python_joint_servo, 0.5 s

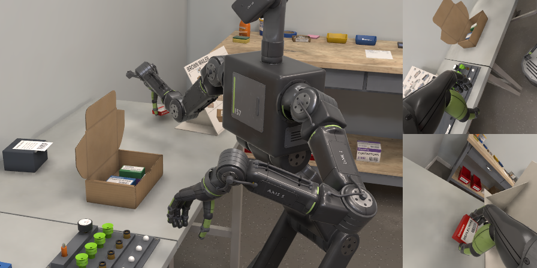R joints 3 47 84 62 -35 -95 60, -23 -799 890, -6 5 -100, -90 -44 3, 65, tips 16 9 125, 21 91 128, 4 88 126, -13 87 122, -28 89 109. L joints 29 58 -19 114 89 -79 -48, 421 249 978, 18 2 -98, -19 98 -2, 52, tips 15 -13 124, 21 -81 125, 4 -80 125, -12 -81 121, -28 -83 109. Torso joints 451. Base. Camera 1034 1321 1704, -47 -80 -36, -86 50 1
right.servo_j([0.045, 0.821, 1.458, 1.075, -0.614, -1.655, 1.046])
right.gripper.move(0.065)
right.move_thumb(0.016, 0.009, 0.125)
right.move_index(0.021, 0.091, 0.128)
right.move_middle(0.004, 0.088, 0.126)
right.move_ring(-0.013, 0.087, 0.122)
right.move_little(-0.028, 0.089, 0.109)
left.servo_j([0.504, 1.011, -0.337, 1.983, 1.552, -1.374, -0.831])
left.gripper.move(0.052)
left.move_thumb(0.015, -0.013, 0.124)
left.move_index(0.021, -0.081, 0.125)
left.move_middle(0.004, -0.080, 0.125)
left.move_ring(-0.012, -0.081, 0.121)
left.move_little(-0.028, -0.083, 0.109)
torso.move(0.451)
base.move(0.000, 0.000, 0.000)

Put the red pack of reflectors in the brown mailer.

right.servo_j([0.118, 0.721, 1.291, 1.301, -0.508, -1.668, 0.834])
right.gripper.move(0.050)
right.move_thumb(0.014, 0.029, 0.123)
right.move_index(0.021, 0.089, 0.128)
right.move_middle(0.004, 0.072, 0.123)
right.move_ring(-0.013, 0.084, 0.122)
right.move_little(-0.027, 0.089, 0.109)
left.move_little(-0.028, -0.082, 0.109)
